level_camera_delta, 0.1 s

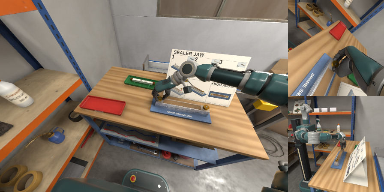R 94 432 362, 1 100 1, -99 0 12, 19, tips 11 32 123, 22 64 125, 5 67 125, -13 59 121, -28 61 109. Base. Camera 517, 0 75 66, 100 0 0

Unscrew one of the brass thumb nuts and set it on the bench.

R498500503500444500485t508545474i498472487m500481491r500500500l500500500 B500500500
